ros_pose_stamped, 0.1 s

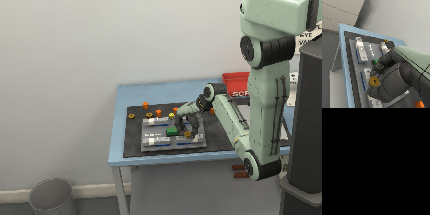R 493 -103 81, 0 2 -100, 100 7 0, 25, tips 20 32 149, 32 76 150, 7 75 150, -13 51 67. Base. Camera -502 911 1222, 61 -54 -58, -70 -71 -8
pose: {position: {x: 0.4933, y: -0.1028, z: 0.0807}, orientation: {x: -0.680, y: -0.733, z: -0.008, w: 0.009}}
gripper: {position: 0.0248}
thumb: {thumb_x: 0.0199, thumb_y: 0.0318, thumb_z: 0.1488}
index: {index_x: 0.0321, index_y: 0.0763, index_z: 0.1501}
middle: {middle_x: 0.0067, middle_y: 0.0751, middle_z: 0.1499}
ring: {ring_x: -0.0133, ring_y: 0.0514, ring_z: 0.0673}
base: {forward: 0.0000, left: 0.0000, turn_left: 0.000}

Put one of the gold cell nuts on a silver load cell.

pose: {position: {x: 0.4932, y: -0.1028, z: 0.0809}, orientation: {x: -0.680, y: -0.733, z: -0.008, w: 0.009}}
gripper: {position: 0.0418}
thumb: {thumb_x: 0.0199, thumb_y: 0.0238, thumb_z: 0.1488}
index: {index_x: 0.0321, index_y: 0.0882, index_z: 0.1501}
middle: {middle_x: 0.0077, middle_y: 0.0861, middle_z: 0.1499}
ring: {ring_x: -0.0133, ring_y: 0.0484, ring_z: 0.0743}
base: {forward: -0.0001, left: 0.0000, turn_left: 0.000}
